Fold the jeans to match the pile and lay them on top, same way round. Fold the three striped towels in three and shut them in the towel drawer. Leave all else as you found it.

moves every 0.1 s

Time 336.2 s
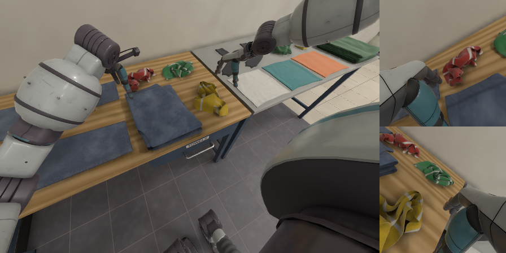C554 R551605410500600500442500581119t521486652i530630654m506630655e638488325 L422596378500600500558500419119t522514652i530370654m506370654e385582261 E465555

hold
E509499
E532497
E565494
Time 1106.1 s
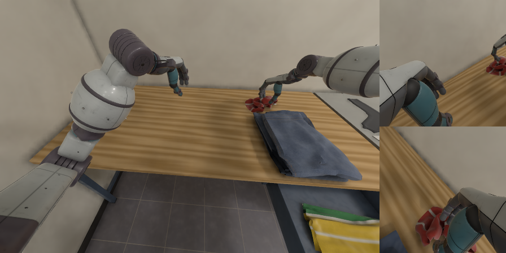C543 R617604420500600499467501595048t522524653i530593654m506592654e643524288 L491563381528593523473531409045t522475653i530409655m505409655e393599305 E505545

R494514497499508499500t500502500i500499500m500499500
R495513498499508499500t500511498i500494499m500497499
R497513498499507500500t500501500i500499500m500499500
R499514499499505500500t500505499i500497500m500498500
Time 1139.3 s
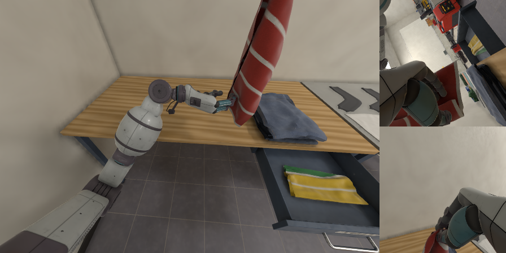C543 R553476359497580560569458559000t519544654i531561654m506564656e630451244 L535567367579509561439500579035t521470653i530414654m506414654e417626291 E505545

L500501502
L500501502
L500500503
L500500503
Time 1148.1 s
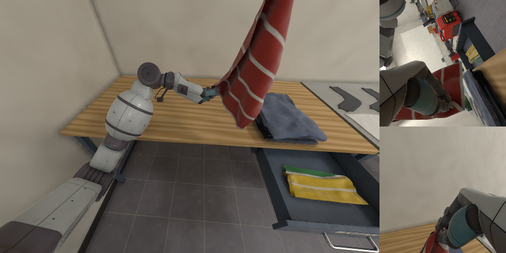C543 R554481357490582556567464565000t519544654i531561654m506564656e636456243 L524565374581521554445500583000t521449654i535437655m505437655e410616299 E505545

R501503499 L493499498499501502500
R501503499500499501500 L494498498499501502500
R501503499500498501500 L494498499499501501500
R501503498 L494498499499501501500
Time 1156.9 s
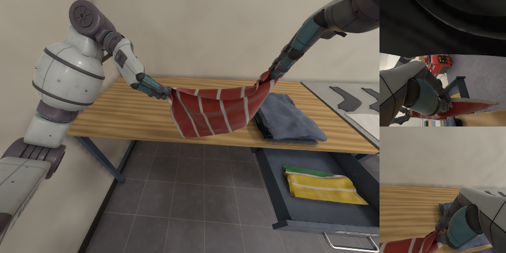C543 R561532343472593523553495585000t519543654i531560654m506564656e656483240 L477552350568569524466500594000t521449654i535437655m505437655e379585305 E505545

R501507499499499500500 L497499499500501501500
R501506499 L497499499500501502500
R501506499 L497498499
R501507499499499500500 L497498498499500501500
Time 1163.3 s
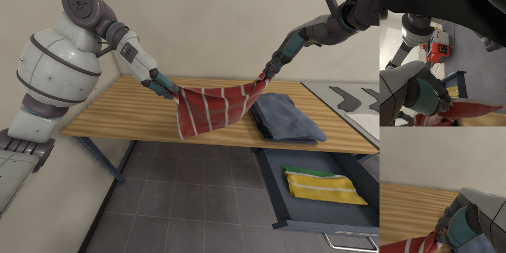C543 R568540362468593518537494593000t520543654i531560654m506564656e658491245 L484548344557576532450501587000t521449654i535437655m505437655e375577306 E505545

R502499507 L504499498500498500500
R502500506501499500500 L504499498500498500500
R501499506501499500500 L504499499500498500500
R501499506 L504500499500498500500
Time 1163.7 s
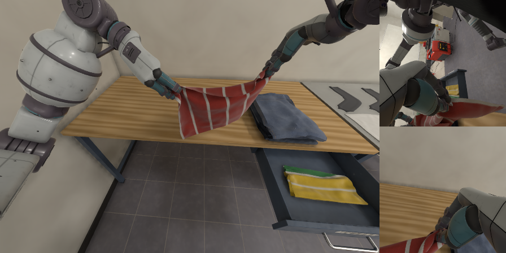C543 R569540366468593518534494594000t520543654i531560654m506564656e657491246 L486548344556576534447500585000t521449654i535437655m505437655e375577306 E505545

R501499507501498500500 L505500499500498500500
R501499507 L505500499500498500500
R501499507 L504499499500498500500
R501499507501499500500 L504499499500498500500
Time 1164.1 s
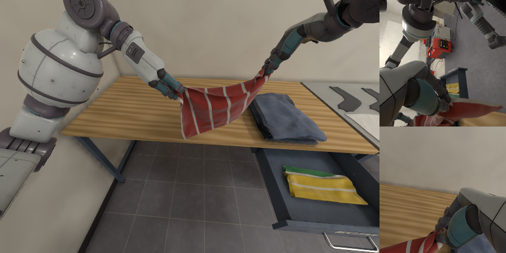C543 R570539369468593518533493594000t520543654i531560654m506564656e657491247 L488548344554576536445500583000t521449654i535437655m505437655e376577306 E505545

R501499507501498500500 L504499499500498500500
R502499506 L505500498500498500500
R502499506 L505500498500498500500
R501500506501499500500 L504499499500498500500
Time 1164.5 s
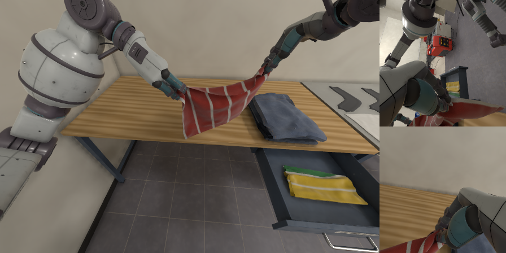C543 R570539371467593518531492595000t520543654i531560654m506564656e656491248 L490548343553576537442500582000t521449654i535437655m505437655e376577307 E505545

R500500507501498500500 L504499499
R501500507 L505500499500498500500
R501499507500499500500 L505500499500498500500
R500499506 L504500499500498500500
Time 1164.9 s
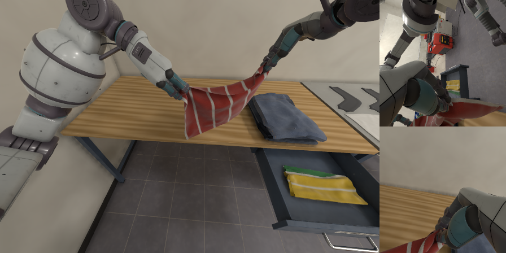C543 R570539374467593518529492595000t520543654i531560654m506564656e656490250 L492548343552576538440500580000t521449654i535437655m505437655e377576308 E505545

R500499504501499500500
R500500501 L501500499
hold
hold
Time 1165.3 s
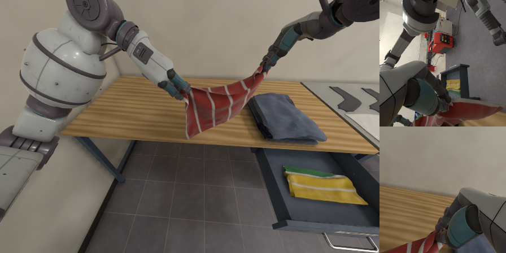C543 R570539375467592519528491596000t520543654i531560654m506564656e655490250 L492548343551576539439500580000t521449654i535437655m505437655e377577308 E505545

hold
R500500503500499500500 L502500500500499500500
R500500506 L504500500500498500500
R501500507500499500500 L505500499e500496502
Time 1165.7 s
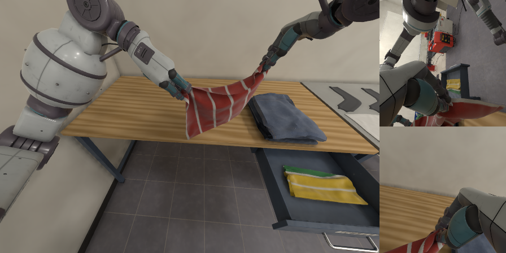C543 R570539376467592518527491596000t520543654i531560654m506564656e655490251 L493548343551576540438500579000t521449654i535437655m505437655e377576308 E505545

R501499506 L505500499500498500500
R500499506501498500500 L504499499500498500500
R500499506 L504499499500498500500
R500501506 L505500499500498500500
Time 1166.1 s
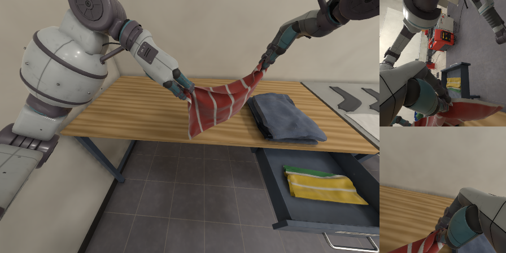C543 R571538379466592518525490596000t520543654i531560654m506564656e654490252 L495547342550577541436500577000t521449654i535437655m505437655e377575309 E505545

R500501507501499500500 L505500499500498500500
R500500507501498500500 L505500499500497500500
R500500506501498500500 L505500498500497500500
R500500506501498500500 L505500498500497500500
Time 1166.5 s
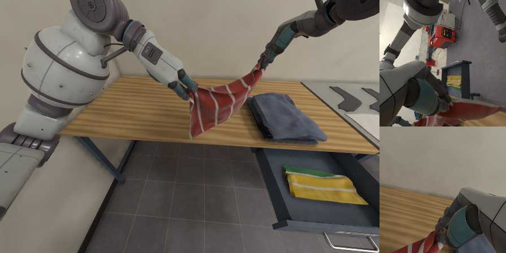C543 R571538382466592518523489597000t520543654i531560654m506564656e654490254 L497547342548577543433500575000t521449654i535437655m505437655e378575309 E505545

R500500506 L505500499500497500500
R500499507501498500500 L505500499500497500500
R500500507 L505500499500498500500
R500500507501499500500 L505500499500498500500
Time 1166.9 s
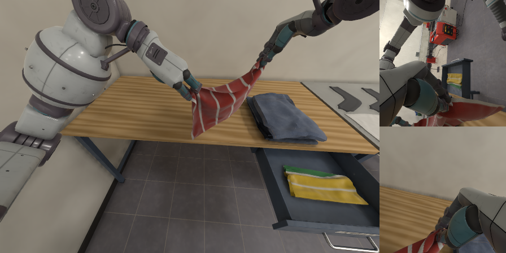C543 R570538385466592519521488597000t520543654i531560654m506563656e653490256 L499547341546577544430500572000t521449654i535437655m505437655e379574310 E505545

R500500507501498500500 L506500499499497500500
R500500507 L506500499499497500500
R500500507501499500500 L506500499500497500500
R500500507501498500500e500505505 L506500499500497500500
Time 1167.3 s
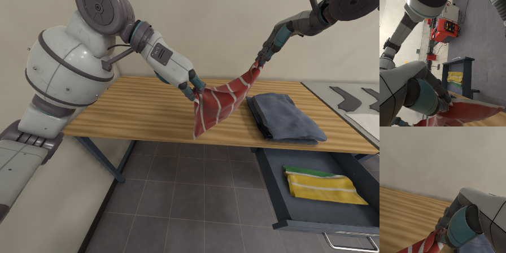C543 R570538388465592519519487597000t520543654i531560654m506563656e652490257 L502547341544577546427500569000t521449654i535437655m505437655e380574311 E505545

R500500506 L505499498500497500500
R500500506501498500500 L506499499500497500500
R500499507 L506500499500497500500
R500500507501499500500 L506500499500498500500
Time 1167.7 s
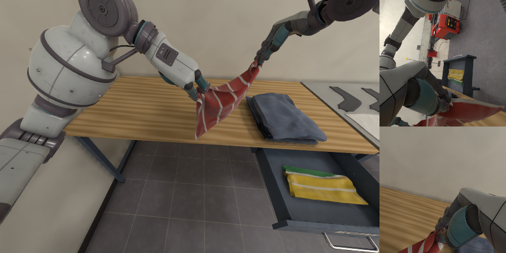C543 R570538390465592519516486598000t520543654i531560654m506563656e652491259 L504547341541578547424501565000t521449654i535437655m505437655e381573312 E505545

R499500507501498500500 L506500499500498500500
R499500507 L506500499500497500500
R500500507501499500500 L506500499500497500500
R501500507501498500500 L506500499500497500500
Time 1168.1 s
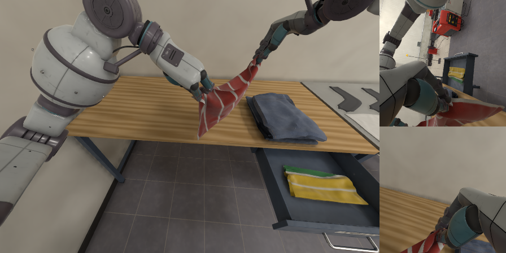C543 R570538393465592519514485598000t520543654i531560654m506563656e651491261 L507547340539578549422500563000t521449654i535437655m505437655e383573314 E505545

R500500507 L506500499500497500500
R500500507501498501500 L506500499500497500500
R500500506 L506500499500497500500
R500500506501499500500 L506500499500497500500
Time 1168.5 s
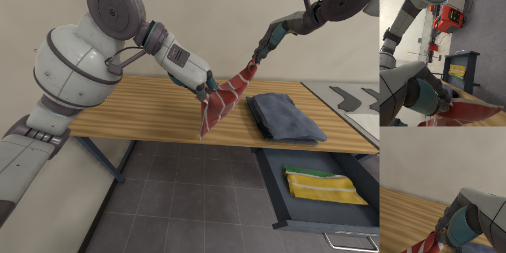C543 R570538396464591519511484598000t520543654i531560654m506563656e650491263 L509547340537578550419500559000t521449654i535437655m505437655e385572315 E505545

R499500506501498500500 L506499499500498500500
R499500507501498500500 L506499498500498500500
R500500507 L506500499500497500500
R500500507501498500500 L506500499500497500500
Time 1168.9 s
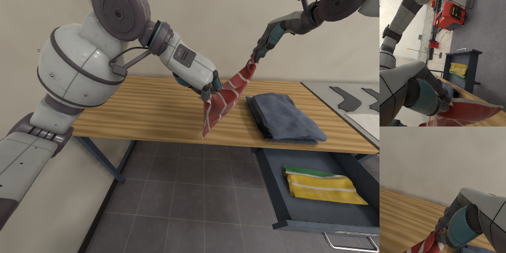C543 R570538399463591519509483598000t520543654i531560654m506563656e649491265 L512547340535578552417500556000t521449654i535437655m505437655e387572316 E505545

R499500506 L506500499500497500500
R500499506501498500500 L506500499500497500500
R500499506 L506500499500497500500
R500500506501499500500 L506500499500497500500
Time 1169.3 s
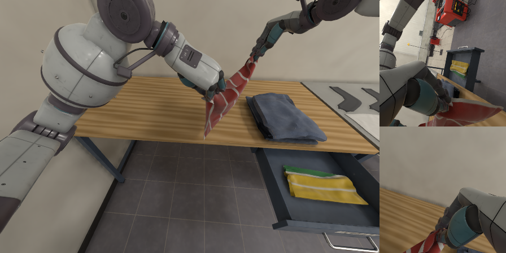C543 R570538402463591519506482598000t520543654i531560654m506563656e648492267 L514547339532578553415500552000t521449654i535437655m505437655e389571318 E505545

R499501506501498500500 L507500499500497500500
R499501506 L506500499500498500500i494520491
R500500506501498500500 L506500499500498500500
R500499506 L506500499500497500500
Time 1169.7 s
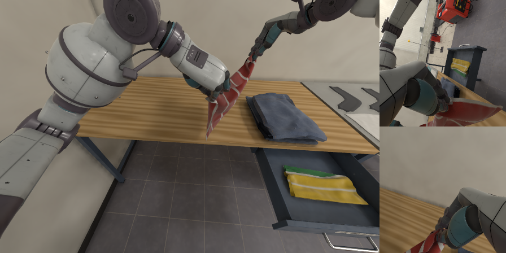C543 R569538404463591519504481598000t520543654i531560654m506563656e647493269 L517547339530579554413500549000t519448654i531436655m505436655e391570319 E505545

R500500506501498500500 L506500499500497500500i498522490
R499500505 L506500499500497500500
R500500505501499500500 L506500499500497500500
R499500505501498500500 L506499499500497500500
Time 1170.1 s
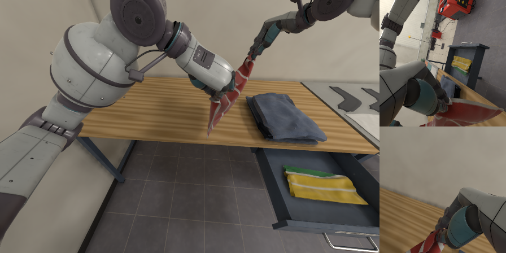C543 R569538407462591519502480598000t520543654i531560654m506563656e647493270 L519547339528579555411500545000t519448654i530436655m505436655e393569321 E505545

R499500505 L506499499
L504500500500499499500
L501500500500499499500
R500500500
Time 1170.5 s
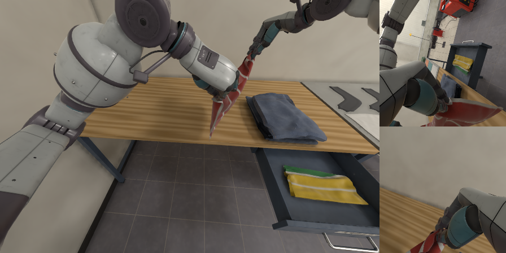C543 R569538408462590519500479598000t520543654i531561654m506563656e646494271 L521547339527579555410501543000t519448654i530436655m505436655e395569322 E505545

hold
hold
R500500502501499499500 L503500500500499500500
R500500504501498499500 L505500500500498500500
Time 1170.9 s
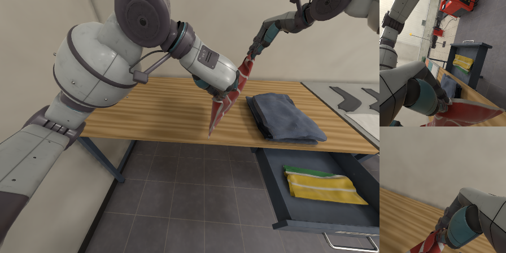C543 R569538408462591519500479598000t520543654i531561654m506563656e646494272 L521547339527579556409501542000t519448654i530436655m505436655e395569322 E505545

R500500505501498500500 L506500499500497501500
R499501505 L506500499500497501500
R499500505501499500500 L506500499500497500500
R499500505501498500500 L505500500500497499500
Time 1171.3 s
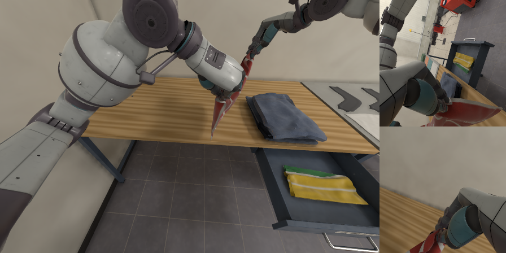C543 R569538411462590520497478597000t520544654i531561654m506563656e645494273 L524547338524579557408500538000t519448654i530436655m505436655e398568324 E505545

R499500504 L505500499500497500500
R499500504 L506500499500497500500
R499500504501499500500 L506500499500497500500
R499500504 L506500499500497500500
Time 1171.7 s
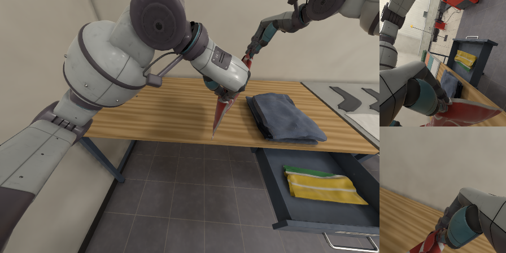C543 R568538412462590519496477597000t520544654i531561654m506563656e645495275 L526547338522579557406500535000t519448654i530436655m505436655e400567325 E505545

R499500504500499500500 L505500500500497500500
R499500504500499500500 L505500499500497500500
R498501504 L505500499
R498501504501499500500 L506500499500498500500
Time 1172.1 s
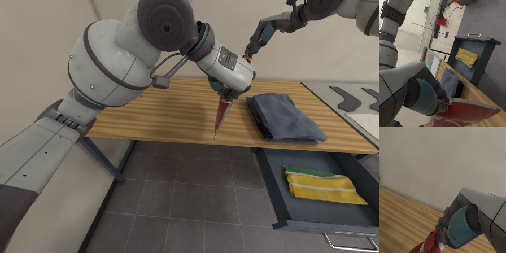C543 R568539414461590519494477597000t520544654i531561654m506563656e644496276 L528547338519579558405500531000t519448654i530436655m505436655e403566326 E505545

R498500504 L506501499500497500500
R498500504501499500500 L506501499500497500500
R498500503 L505500500501497500500
R498501503501499500500 L505500500501497500500
